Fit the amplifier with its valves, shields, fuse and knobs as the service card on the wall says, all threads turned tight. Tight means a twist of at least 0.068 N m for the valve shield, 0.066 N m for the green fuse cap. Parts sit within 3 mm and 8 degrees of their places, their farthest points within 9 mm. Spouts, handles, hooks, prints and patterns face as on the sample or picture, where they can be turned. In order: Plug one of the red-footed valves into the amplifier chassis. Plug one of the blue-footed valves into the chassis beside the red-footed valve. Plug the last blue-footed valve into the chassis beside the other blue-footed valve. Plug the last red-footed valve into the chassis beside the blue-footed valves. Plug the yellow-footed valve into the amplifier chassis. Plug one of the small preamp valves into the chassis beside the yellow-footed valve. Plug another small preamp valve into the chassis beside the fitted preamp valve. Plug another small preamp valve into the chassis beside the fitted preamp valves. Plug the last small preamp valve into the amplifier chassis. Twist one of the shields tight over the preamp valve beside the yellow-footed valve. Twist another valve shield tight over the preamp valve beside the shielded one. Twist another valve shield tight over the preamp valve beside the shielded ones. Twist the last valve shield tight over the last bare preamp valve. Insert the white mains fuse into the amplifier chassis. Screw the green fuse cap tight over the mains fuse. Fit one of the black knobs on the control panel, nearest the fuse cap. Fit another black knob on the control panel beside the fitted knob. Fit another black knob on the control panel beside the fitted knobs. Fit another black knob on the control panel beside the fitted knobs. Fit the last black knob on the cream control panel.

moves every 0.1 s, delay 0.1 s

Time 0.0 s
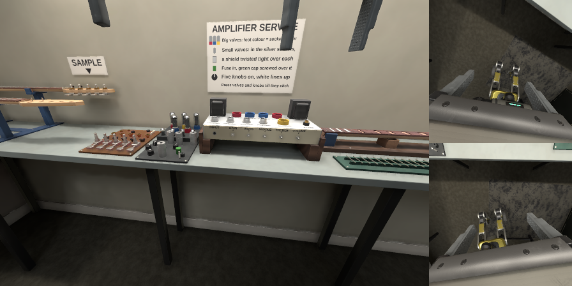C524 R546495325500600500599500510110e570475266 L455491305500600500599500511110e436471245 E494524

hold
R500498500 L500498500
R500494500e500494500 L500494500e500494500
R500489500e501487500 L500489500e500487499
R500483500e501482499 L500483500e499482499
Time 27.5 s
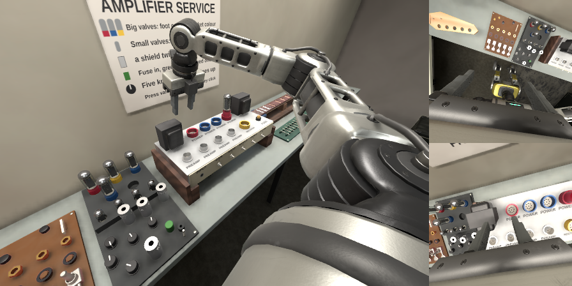C538 R472566370482596520574500567047e549530344 L415485255500600500567500574110e440465197 E452538

R459509465e464497503
R459510465e463497501
R459513465499500500500e462499499
R460516466
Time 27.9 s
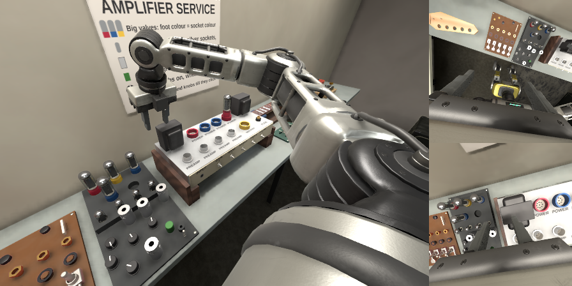C538 R454570354482596520574500567047e533529344 L415485254500600500567500574110e440465197 E452538

R461519468
R462522468
R463524468
R463525470
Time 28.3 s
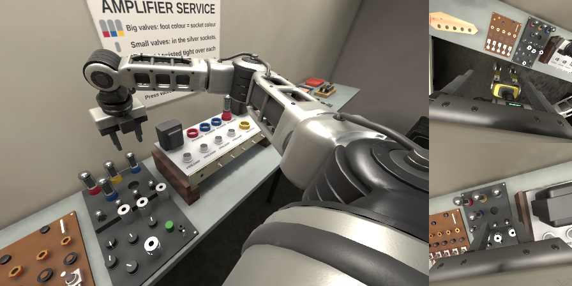C538 R437579340482597519574500567047e515533341 L415485254500600500567500574110e440465197 E452538

R464527472e461509484
R467528475e466510484
R477525484e477510488
R487519493500500500500
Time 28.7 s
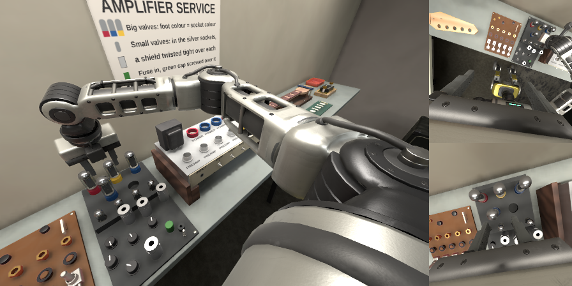C538 R422591328483597519574500567047e501537335 L415485254500600500567500574110e440465197 E452538

R495510499
hold
R500500500
hold
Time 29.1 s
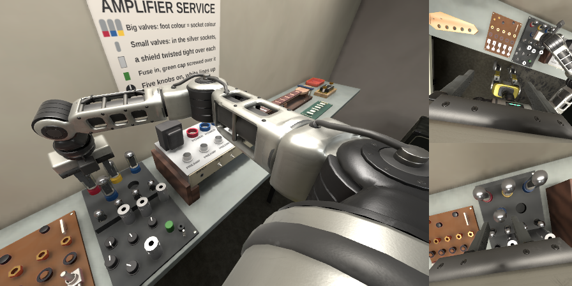C538 R420595327483597519574500567047e499538334 L415485254500600500567500574110e440465197 E452538

R500501500
R499509502500499500500
R498518503
R496525504
R495527505
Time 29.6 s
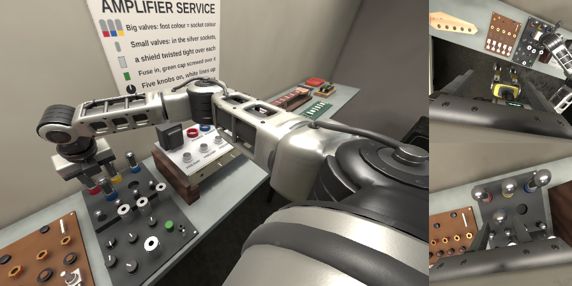C538 R419601329483597519574500567047e499542333 L415485254500600500567500574110e440465197 E452538

R496524505
R497518504
R498511502
R498505501
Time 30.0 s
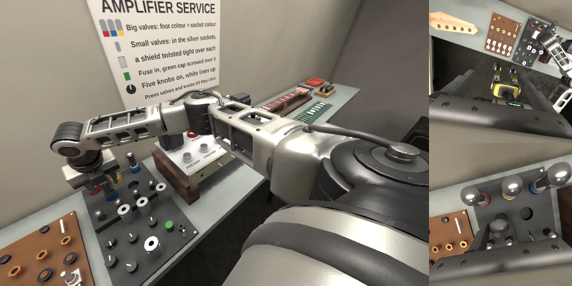C538 R418609330483597519574500567047e497546332 L415485254500600500567500574110e440465197 E452538

R499502500
hold
R500500500500500500460
R501500500500500500460
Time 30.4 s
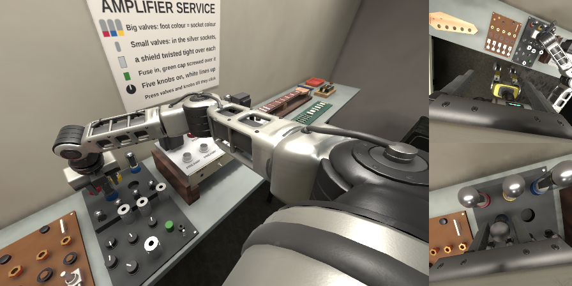C538 R417610330483597519574500568047e497547331 L415485254500600500567500574110e440465197 E452538

R500500500500500500465
R500500500
hold
hold
R500492500
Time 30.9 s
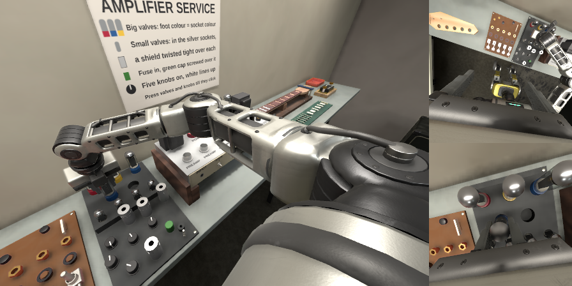C538 R417610330482597519574500568031e497547331 L415485254500600500567500574110e440465197 E452538

R501483500
R501473500
R505468502e507483506
R519468506e519480513
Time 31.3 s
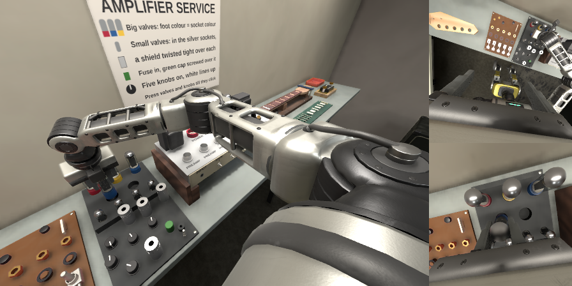C538 R418602330482597519574500568031e499542333 L415485254500600500567500574110e440465197 E452538

R534470509
R543474512
R545477513
R547480513
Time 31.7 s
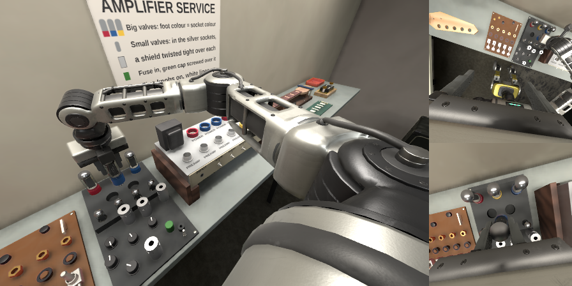C538 R433589335482596519574500568031e515536341 L415485254500600500567500574110e440465197 E452538

R547480513
R547481514
R547481515e547491504
R545480518e548492501
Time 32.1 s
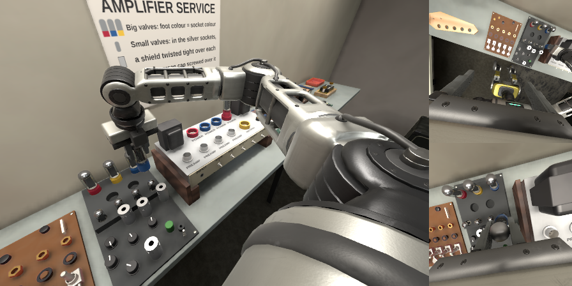C538 R453581340482596519574500568031e536532344 L415485254500600500567500574110e440465197 E452538

R543481522e546495498
R541484527e542496495
R539486531
R538489535
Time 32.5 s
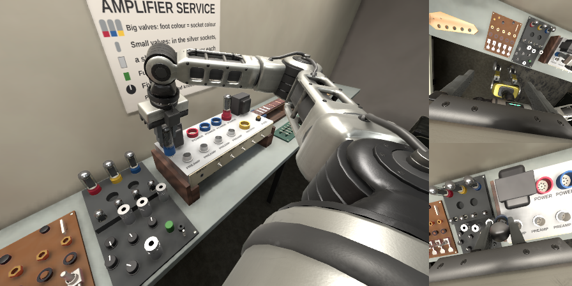C538 R471572351482597519574500568031e555530342 L415484254500600500567500574110e440465197 E452538

R536492538
R531495541
R527496544
R524497546
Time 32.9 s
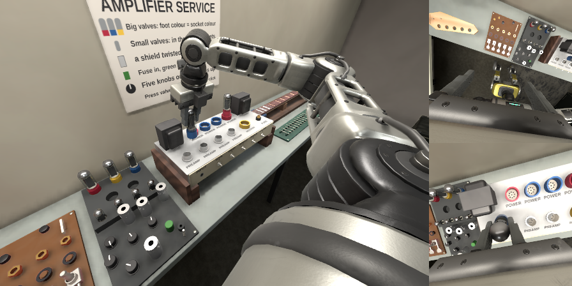C538 R486569368482597519574500568031e565531339 L415484255500600500567500574110e440465197 E452538

R523497547
R523497547e500498500
R522498547e496495501
R521502546
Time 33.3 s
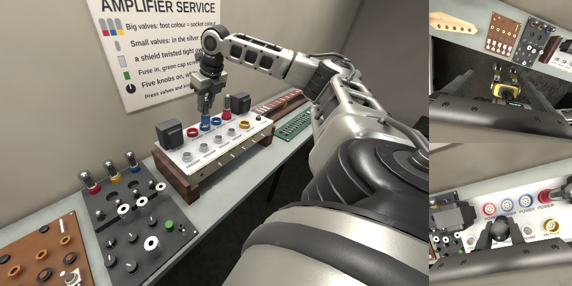C538 R497568388482597518574501568031e565531339 L415485254500600500567500574110e440465197 E452538

R519506543
R513510530
R507512516
R502508506
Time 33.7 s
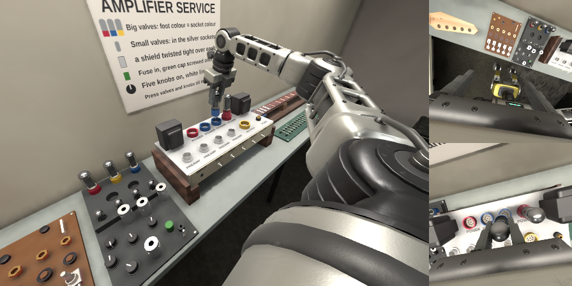C538 R504571403482597519574501567031e561532341 L415485254500600500567500574110e440465197 E452538

hold
R500500500
hold
R500500500
R500504500
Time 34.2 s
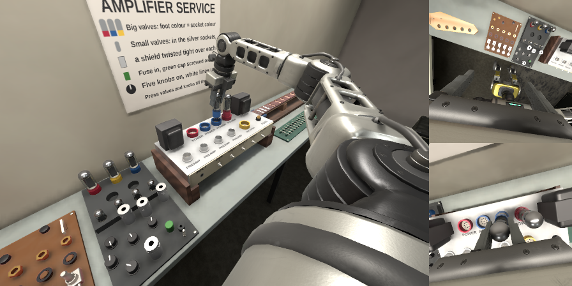C538 R504573404483597519574500568031e561532341 L415485254500600500567500574110e440465197 E452538

R499509500500500501500
R499511500
R500511500
R500512501
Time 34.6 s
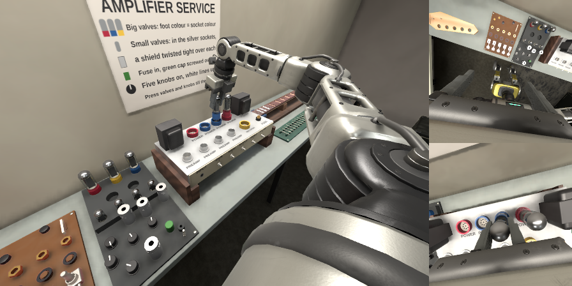C538 R504577404482596519574501567031e562533340 L415485254500600500567500574110e440465197 E452538

R499513501
R499514501
R498518501
R498519502
